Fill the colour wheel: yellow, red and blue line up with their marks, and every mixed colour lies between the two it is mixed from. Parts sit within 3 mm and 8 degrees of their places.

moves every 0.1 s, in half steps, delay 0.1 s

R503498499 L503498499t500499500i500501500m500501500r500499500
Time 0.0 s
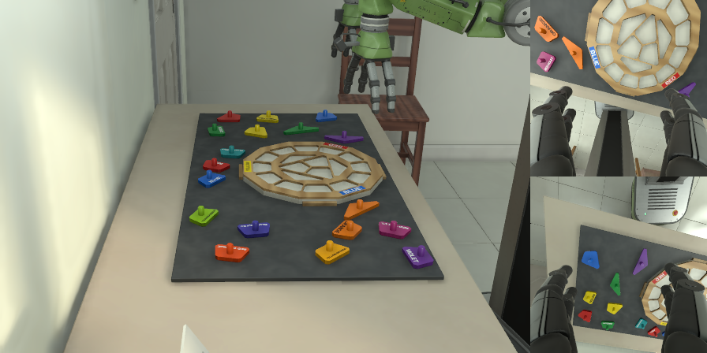C524 R561605676500600500530500404126t518426647i518574647m482574647r482426647e633565657 L561605588500600500470500596126t518574647i518426647m482426647r482574647e634557570

R495498496t500506500i500494500m500494500r500506500 Lt500494500i500506500m500506500r500494500
R485498494t500512500i500489500m500489500r500511500 L502498496500498500500t500489500i500512500m500512500r500488500
R466496487t500511500i500489500m500489500r500511500 L501496492500496500500t500489500i500511500m500511500r500489500
R445494482t500509499i500490499m500490499r500510499e450492509 L503494488500492500500t500491500i500511500m500511500r500489500
R422492474t500506500i500489500m500489500r500511500e431486507 L503494484500490500500t500494500i500511500m500511500r500489500
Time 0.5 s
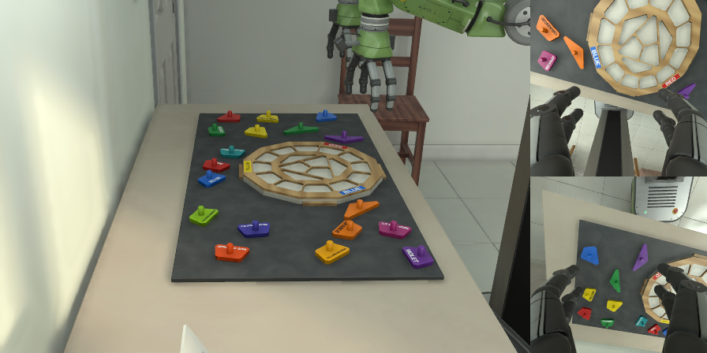C524 R556605674500600500529500404108t518438647i518562647m482562647r482438647e629565658 L561605587500600500469500595107t518562647i518439647m482439647r482561647e634557569

R406490470t500505500i500489500m500489500r500511500e412486505 L503492477500490500500t500495500i500511500m500511500r500489500
R401488467t500505500i500488500m500488500r500512500e407486503 L504490476500490500500t500495500i500511500m500511500r500489500
R401486467t500507500i500489500m500489500r500511500 L503488473500488500500t500493500i500511500m500511500r500489500
R411484469t500508500i500489500m500489500r500511500 L504488471500488500500t500492500i500511500m500511500r500489500
R424484473t500508500i500488500m500488500r500512500 L504488471500488500500t500491500i500511500m500511500r500489500
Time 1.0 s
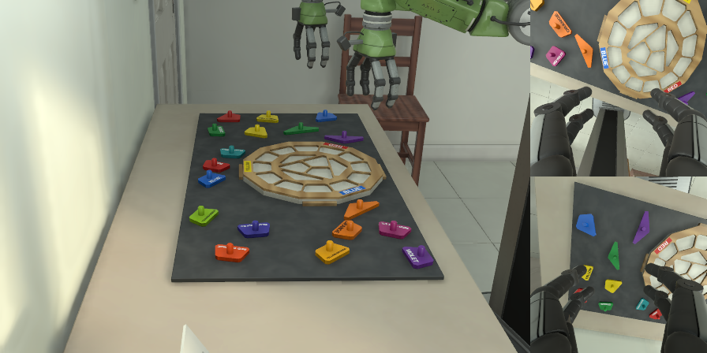C524 R530603666501600500530500404080t518449647i518545647m482545647r482455647e607560659 L561603581500600500459500591080t518552647i518456647m482456647r482544647e635556567

R442486479t500509500i500488500m500488500r500512500 L504488471500488500500t500491500i500512500m500512500r500488500
R455486482t500509500i500488500m500488500r500512500 L506488472500488500500t500491500i500512500m500512500r500488500
R473486488t500509500i500488500m500488500r500512500 L506486472500490500500t500492500i500512500m500512500r500488500
R488486493t500511500i500493500m500493500r500507500 L504486471500490500500t500489500i500507500m500507500r500493500
R503486497t500512500i500494500m500494500r500506500 L504488471500488500500t500488500i500506500m500506500r500494500
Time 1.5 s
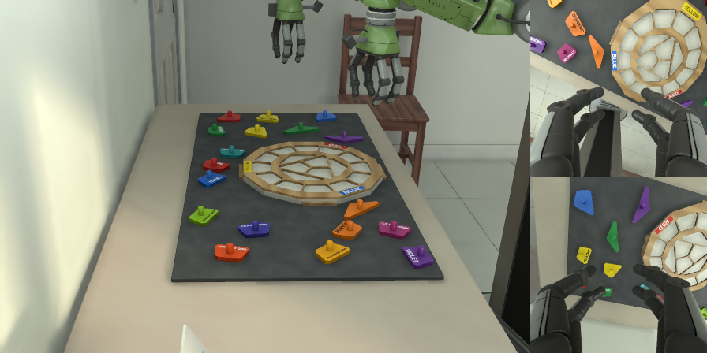C524 R517599661501600500530500404048t518463647i518527647m482527647r482473647e592556658 L561599574500600500450500586049t518537647i518473647m482473647r482527647e636555565

R516486503t500512500i500496500m500496500r500504500 L504488471500488500500t500487500i500505500m500505500r500495500
R534486508t500503499i500493498m500493498r500507498 L504488471500488500500t500496499i500507498m500507498r500493498
R550488511t500511496i500480493m500480493r500520493 L504490471498488499500t500488496i500520493m500520493r500480493
R561488516t500502500i500499500m500499500r500501500 L503488473497488501500t500497499i500503499m500503499r500497499
R569488517t500509498i500491497m500491497r500509497 L503488473499488502500t500490498i500509497m500509497r500491497
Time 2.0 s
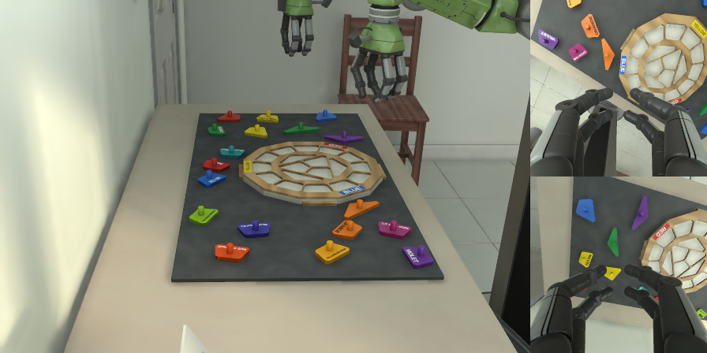C524 R525596663500600500530500404017t518479645i518512643m482512643r482488643e598556658 L561597566500600500440500580016t518520645i518488643m482488643r482512643e636554563

R566490518t500499502i500510503m500510503r500490503 L503490477500490500500t500502502i500490503m500490503r500510503
R561492516 L504492482500492500500i500491503m500491503r500509503
R547496512 L501494487500492500500
R532498507 L501498492
R517498505 L502498496500498500500
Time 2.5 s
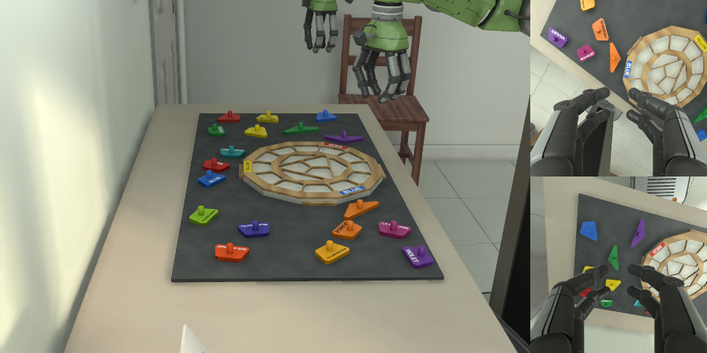C524 R539595667499600500530500404026t518479647i518521646m482521646r482479646e612557659 L562595562500600500433500575026t518521647i518479647m482479647r482521647e636553561

hold
hold
R503498499
hold
hold
R505498498 L505498498
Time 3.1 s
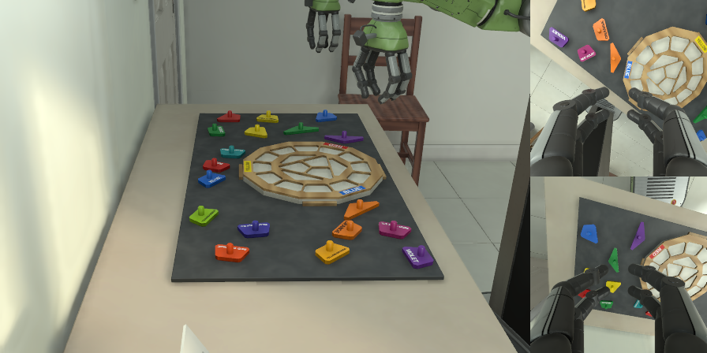C524 R541594668500600500530500404027t518479647i518521646m482521646r482479646e613556659 L562595561500600500433500574027t518521647i518479647m482479647r482521647e636553561

hold
R505498498
hold
R503498499
B500501499
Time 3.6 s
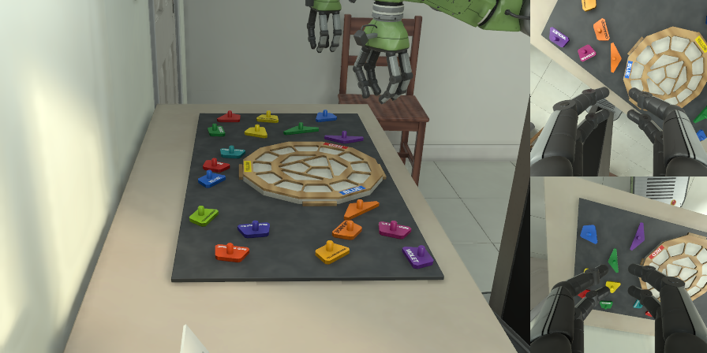C524 R541594668500600500530500404027t518479647i518521646m482521646r482479646e614556659 L562595561500600500433500574027t518521647i518479647m482479647r482521647e636553561

B501504491
B504510476
B507517460
B509523447
B511527437
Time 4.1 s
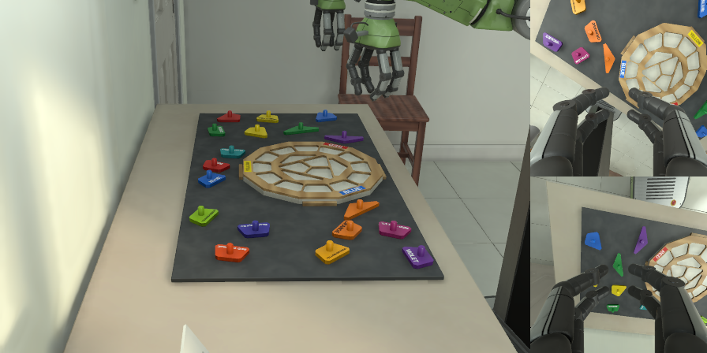C524 R546594674500600500521500402027t518479647i518521646m482521646r482479646e616556658 L557594566500600500440500580027t518521647i518479647m482479647r482521647e633553559

B513530431
B513531428
B513530430
B512527435
B510523444
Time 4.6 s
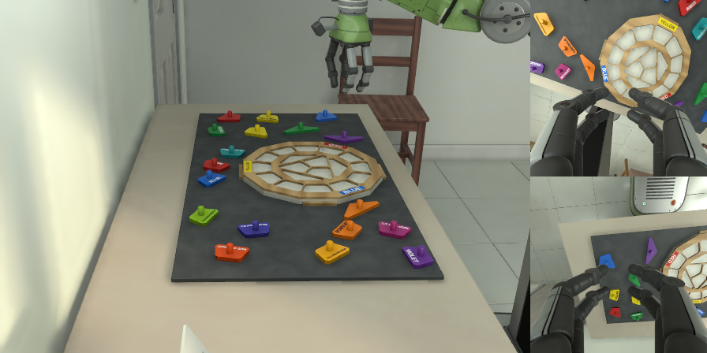C524 R562594686500600500496500400027t518479647i518521646m482521646r482479646e626556654 L546595579500600500462500592027t518521647i518479647m482479647r482521647e617553554

B507518457
B505512472
B502505487
hold
hold
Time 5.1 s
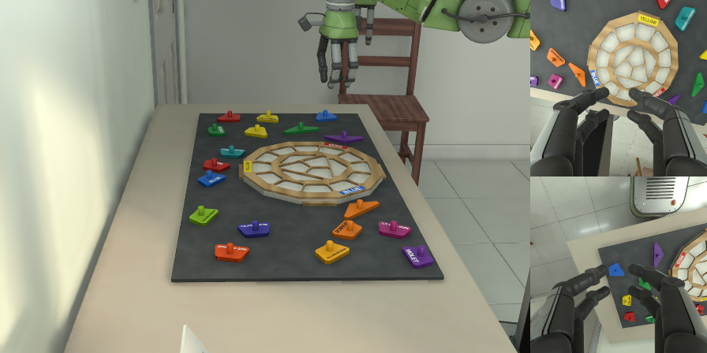C524 R570594691500600500484500401027t518479647i518521646m482521646r482479646e632556651 L542595586500600500473500596027t518521647i518479647m482479647r482521647e609553554

hold
hold
hold
hold
hold
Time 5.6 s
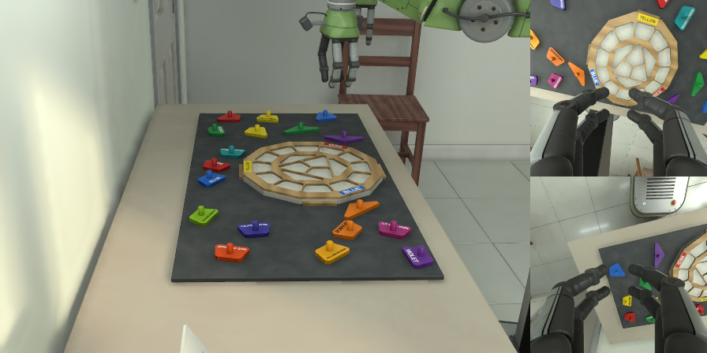C524 R570594692500600500484500401027t518479647i518521646m482521646r482479646e632556651 L542595587500600500473500596027t518521647i518479647m482479647r482521647e609553554

hold
hold
hold
R503504499 L503504499
R501514498e497516501 L501516498e497516501
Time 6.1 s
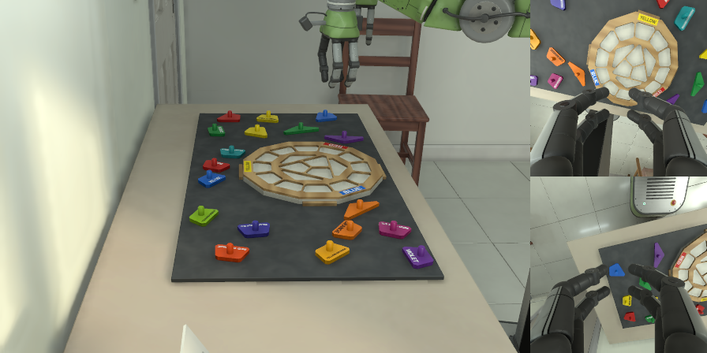C524 R570594691500600500484500401027t518479647i518521646m482521646r482479646e632556651 L542595587500600500473500596027t518521647i518479647m482479647r482521647e609553554

R501526498e497530501 L501528498e497530501
R501538498e498540499 L501538498e498540499
R501546498e500546500 L501546498e500544500
R503550497e500548500 L503550497e500548500
R503546497e500548500 L503548497e500548500
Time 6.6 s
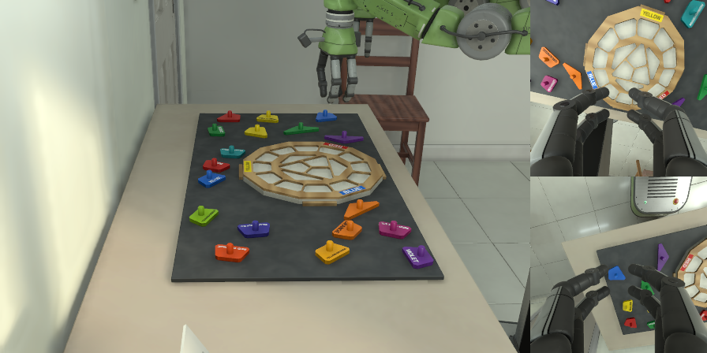C524 R570604691500600500484500401027t518479647i518521646m482521646r482479646e631565651 L542605587500600500473500596027t518521647i518479647m482479647r482521647e609561554

R503544499e497548501 L503546499e497548501
R501546498e497548501 L503546499e497548501
R501546498e497546501 L501544498e497546501
R501542498e500544500 L501542498e497544501
R503540499e499542502 L503542499e497542501
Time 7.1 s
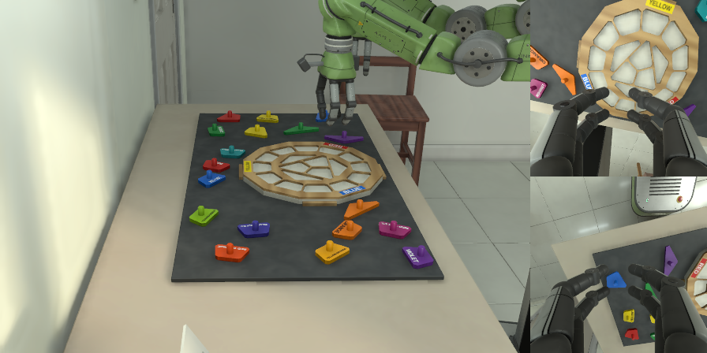C524 R570617691500600500484500401027t518479647i518521646m482521646r482479646e632577651 L542617586500600500473500596027t518521647i518479647m482479647r482521647e609574554

R503540499e500542500 L503540499e500540500
R503538499e499540502 L503538499e497540501
R503538499e497540501 L501540498e497542501
R501538498e497540501 L501538498e497540501
R501540498e498540499 L501538498e498540499
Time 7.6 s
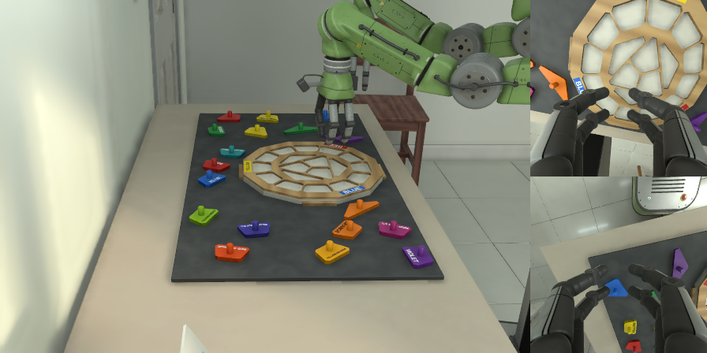C524 R570628691500600500484500401027t518479647i518521646m482521646r482479646e632589651 L542629587500600500473500596027t518521647i518479647m482479647r482521647e609585554

R501538498e500540500 L503538499e500540500
R503534499e500538500 L503534499e500536500
R503524499e497530501 L503524499e497530501
Re497516501 L501512498e495518502
Le497504501
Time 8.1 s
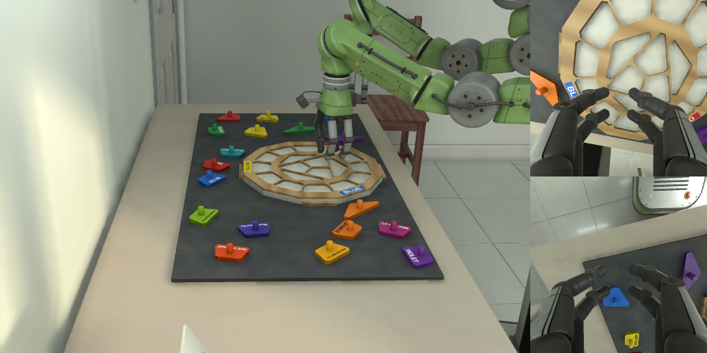C524 R570637691500600500484500401027t518479647i518521646m482521646r482479646e632598651 L542637587500600500473500596027t518521647i518479647m482479647r482521647e609595554

Re497500501 Le497500501
R502500496
hold
hold
L498500495500498500500
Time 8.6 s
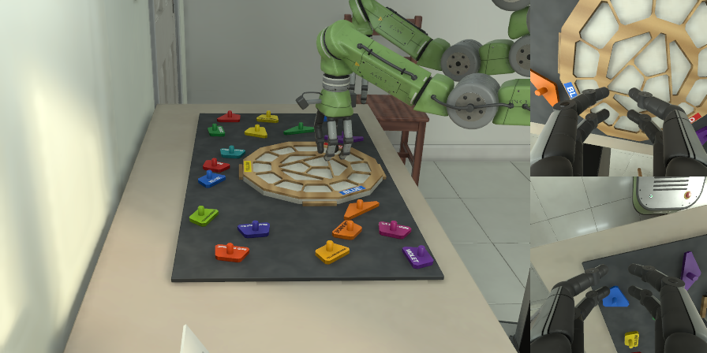C524 R570637691500600500484500401027t518479647i518521646m482521646r482479646e631599651 L542637587500600500473500596027t518521647i518479647m482479647r482521647e609596554

L494500489500494500500
L486502478500486500500
L477504468500480500500
L470504454500474500500
L468502440500470500500
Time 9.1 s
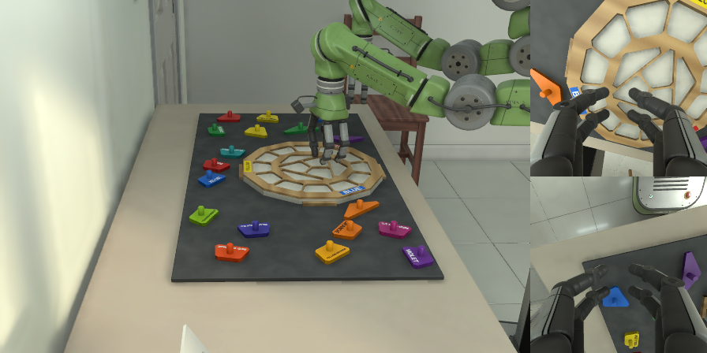C524 R570637691500600500484500401027t518479647i518521646m482521646r482479646e631599651 L538638581500600500462500592027t518521647i518479647m482479647r482521647e607596553

L471502428500468500500
L479500419499468502500
L492498414499468502500
L505498410499466502500
L519498408500466500500
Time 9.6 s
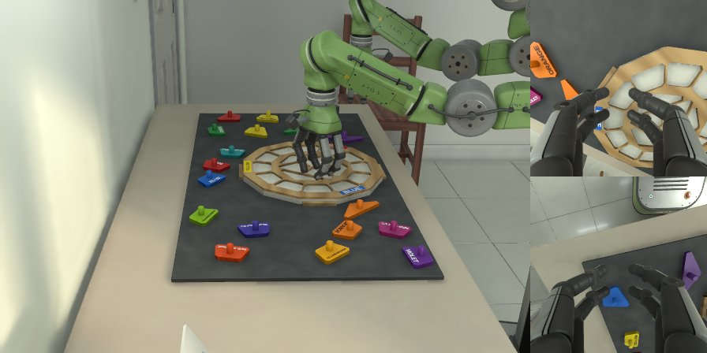C524 R570637691500600500484500401027t518479647i518521646m482521646r482479646e631599651 L532638561500600500436500577027t518521647i518479647m482479647r482521647e605597547

L533500405500468500500
L543500407498468499500
L550500413498468499500e542512479
L550504426498470499500e540516485
L544508441498472499500
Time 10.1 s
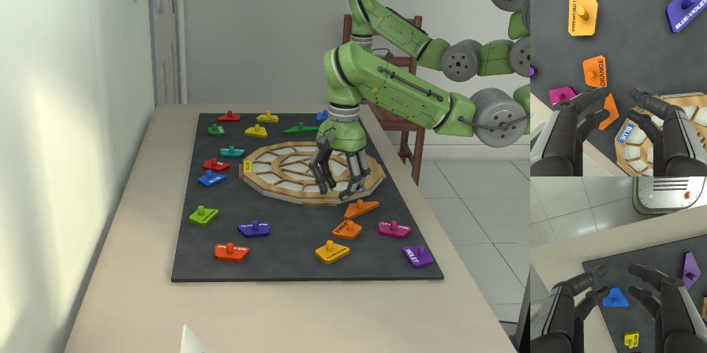C524 R570637691500600500484500401027t518479647i518521646m482521646r482479646e631599651 L542638537499600501416499554027t518521647i518479647m482479647r482521647e614599539

L534516458498480499500
R502500501 L523526473499488497500
L513528486499494497500
L506520496
L503512499
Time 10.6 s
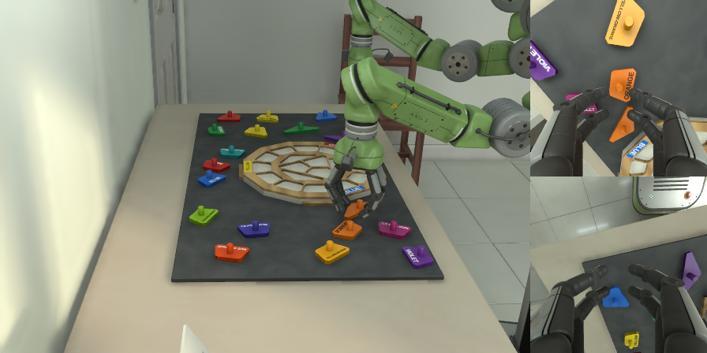C524 R570637691500600500484500401027t518479647i518521646m482521646r482479646e631599651 L548644529500600500409500542027t518521647i518479647m482479647r482521647e621604538

hold
hold
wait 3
L501500503
hold
hold
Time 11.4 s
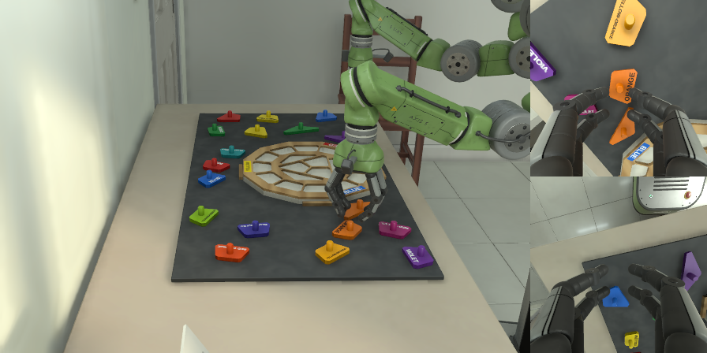C524 R570637691500600500484500401027t518479647i518521646m482521646r482479646e631599651 L548645529500600500409500542027t518521647i518479647m482479647r482521647e621605538

hold
L500508500
L500516500
L502522501
L502524501
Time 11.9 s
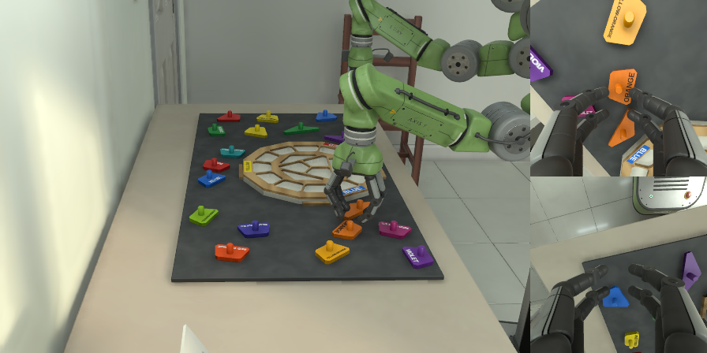C524 R570637691500600500484500401027t518479647i518521646m482521646r482479646e631599651 L548647529500600500409501542027t518521647i518479647m482479647r482521647e621606538

L500516500
hold
hold
L503498499
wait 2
L503500499t500494500i500506500m500506500r500494500
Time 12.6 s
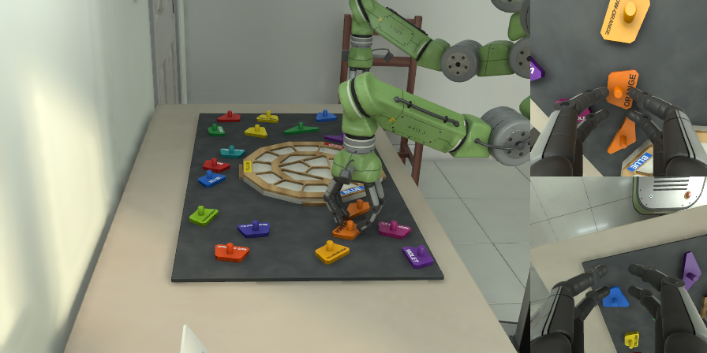C524 R570637691500600500484500401027t518479647i518521646m482521646r482479646e631599651 L548650529500600500409500542027t518521647i518479647m482479647r482521647e622608538

L503502497t500490500i500511500m500511500r500489500
Lt500493498i500511497m500511497r500489497
Lt500499500i500502500m500502500r500498500
Lt500498499i500503499m500502499r500498499
Lt500487495i500516493m500515493r500485493
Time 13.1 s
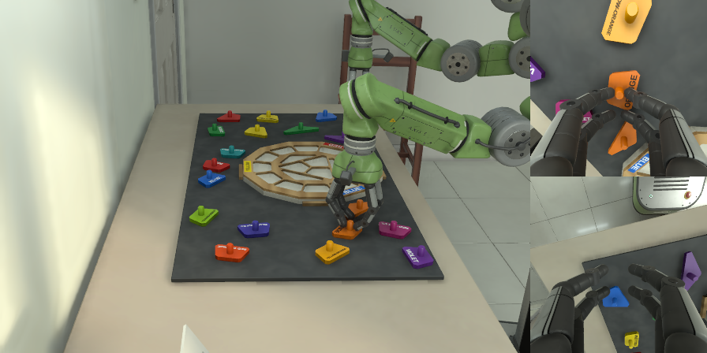C524 R570637691500600500484500401027t518479647i518521646m482521646r482479646e631599651 L548651529500600500409500542012t518515646i518487646m482488646r482512646e622608538

Lt500478489i500531483m500529484r500471484
Lt500474485i500537476m500532479r500468479
L502492501t500476486i500535478m500528482r500472482
L500484500t500476487i500534479m500527483r500473483
R500498500500498500500 L498470505t500477488i500533480m500526484r500474484
